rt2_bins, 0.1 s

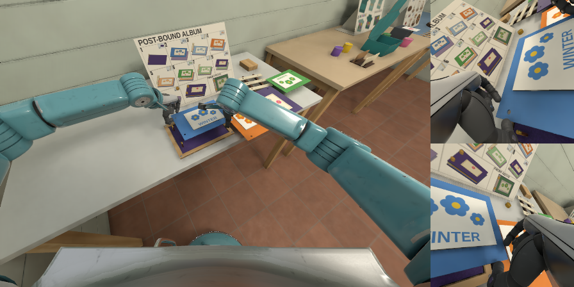R 572 -54 899, 1 0 -100, 97 -25 1, 20, tips 15 23 106, 17 71 108, 6 45 62. L 592 171 898, 1 0 -100, -97 25 -1, 21, tips 15 -21 107, 17 -71 108, 6 -44 68. Base. Head 0 54. Camera 153 0 1322, 58 0 -81, 0 -100 0

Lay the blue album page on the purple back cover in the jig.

0 128 128 128 128 128 128 242 128 128 128 128 128 128 128 128 128 128 128 128 128 128 128 238 128 128 128 128 128 128 128 128 128 127 133 127 128 128
